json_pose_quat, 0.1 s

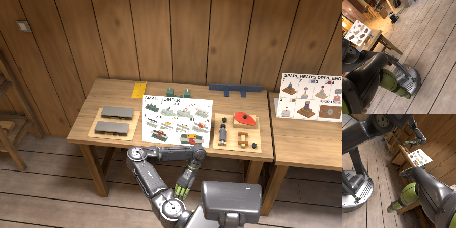R 183 -379 115, 3 35 -94, 10 93 35, 96, tips 15 -12 123, 21 106 124, 4 106 125, -13 107 122, -28 104 102. L 291 322 136, 1 0 -100, 100 -10 1, 96, tips 15 12 123, 21 -106 124, 4 -106 125, -13 -107 122, -28 -104 102. Base. Camera -396 -91 1501, 58 39 -72, 53 -85 -3
{"right": {"position": [0.183, -0.379, 0.115], "rotation": [0.009, 0.051, 0.983, 0.176], "gripper": 0.096, "thumb": [0.015, -0.012, 0.123], "index": [0.021, 0.106, 0.124], "middle": [0.004, 0.106, 0.125], "ring": [-0.013, 0.107, 0.122], "little": [-0.028, 0.104, 0.102]}, "left": {"position": [0.291, 0.322, 0.136], "rotation": [0.003, 0.741, 0.671, 0.001], "gripper": 0.096, "thumb": [0.015, 0.012, 0.123], "index": [0.021, -0.106, 0.124], "middle": [0.004, -0.106, 0.125], "ring": [-0.013, -0.107, 0.122], "little": [-0.028, -0.104, 0.102]}, "base": [0.000, 0.000, 0.000]}

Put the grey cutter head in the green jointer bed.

{"right": {"position": [0.181, -0.380, 0.114], "rotation": [0.010, 0.051, 0.983, 0.177]}, "left": {"position": [0.289, 0.321, 0.137], "rotation": [0.003, 0.741, 0.671, 0.002]}, "base": [0.005, 0.004, 0.004]}
